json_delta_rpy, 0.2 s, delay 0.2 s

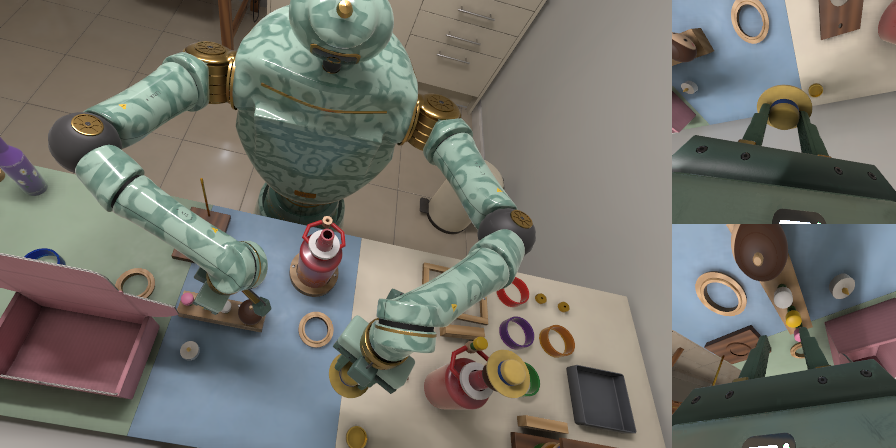R 493 -154 909, -9 -32 -94, 97 -23 -1, 42. L 627 131 1012, 17 -10 -98, 50 86 0, 39. Base. Camera 735 -12 1678, -50 11 -86, -11 98 18

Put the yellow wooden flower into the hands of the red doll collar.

{"right": {"position": {"x": 0.9, "y": -1.0, "z": -1.2}}, "left": {"grip": 0.26}}
